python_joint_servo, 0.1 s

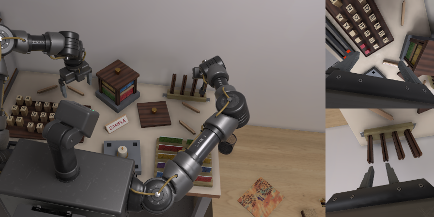R joints 112 36 -122 69 -43 3 118, 781 -368 173, 64 7 -76, -17 98 -6, 34. L joints 133 12 -130 96 -57 39 -138, 540 149 200, 0 0 -100, 78 -62 0, 110. Torso joints 719. Base. Camera -410 -260 1266, 65 3 -76, 15 -98 10
right.servo_j([1.962, 0.622, -2.128, 1.204, -0.755, 0.054, 2.062])
right.gripper.move(0.034)
left.servo_j([2.317, 0.215, -2.261, 1.675, -0.995, 0.674, -2.414])
left.gripper.move(0.110)
torso.move(0.719)
base.move(0.000, 0.000, 0.000)

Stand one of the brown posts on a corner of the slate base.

right.servo_j([1.897, 0.595, -2.115, 1.029, -0.668, 0.101, 2.042])
